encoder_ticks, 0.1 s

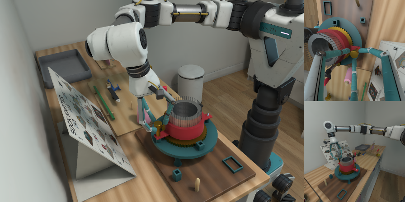R joints 106 21 -94 69 -72 100 -101, 576 -19 164, -22 2 -97, 85 -49 -20, 32, tips 0 -22 199, 19 11 200, -20 11 199. Torso joints 255. Base. Camera 863 452 648, -41 -70 -58, -85 53 -5
3255,2284,982,2833,1230,3189,896,32,0,-22,199,19,11,200,-20,11,199,255,0,0,2048

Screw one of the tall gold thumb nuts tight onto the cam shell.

3242,2286,1010,2839,1209,3200,519,32,0,-22,199,19,11,200,-20,11,199,254,0,0,2048
